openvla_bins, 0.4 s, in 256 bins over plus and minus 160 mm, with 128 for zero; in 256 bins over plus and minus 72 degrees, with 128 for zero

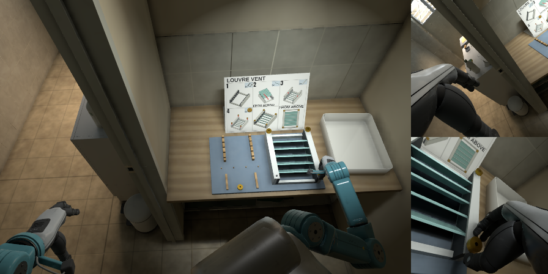R 514 159 1234, 4 58 81, 37 -76 53, 34, tips 15 22 124, 21 71 125, 4 72 126. L -308 227 634, 4 57 82, 18 80 -57, 96, tips 15 12 123, 21 -106 124, 4 -106 125. Base. Camera 1216, -4 -57 -82

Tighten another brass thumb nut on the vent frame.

129 128 127 126 98 85 67 129 135 127 128 124 126 129 125 127 128 128 128 128 128 128 255 128 128 128 128 128 128 128 128 128 128 128 128
